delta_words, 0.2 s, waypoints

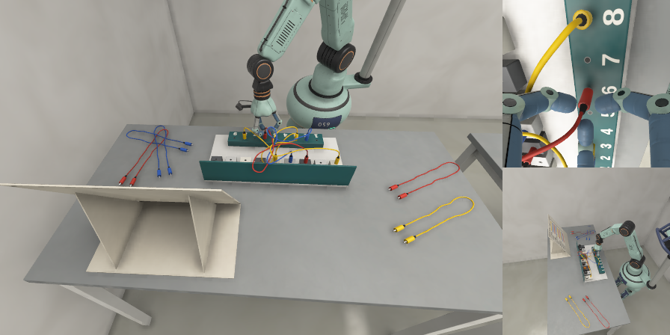R 43 612 739, 8 99 -11, 60 4 80, 24, tips 0 -20 133, 16 9 132, -18 10 133. Base. Camera 688, -2 74 67, 100 2 0

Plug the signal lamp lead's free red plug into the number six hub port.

R up 4 near 1 tipleft 1 close 1t500500500i500501500m501500499
